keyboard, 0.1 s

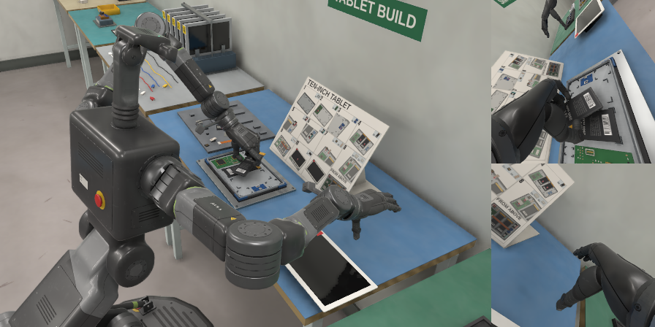R 332 773 922, 37 91 20, 72 -42 55, 96, tips 15 -12 123, 21 106 124, 4 106 125, -13 107 122, -28 104 102. L 17 829 1270, 21 98 6, -75 12 65, 30, tips 17 -16 107, 16 -78 108, 6 -45 65, -10 -42 58, -22 -41 53. Base. Camera 878, 0 55 84, 100 -1 0

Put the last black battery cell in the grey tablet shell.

L> d1 f3 s7 e4 j2 x15
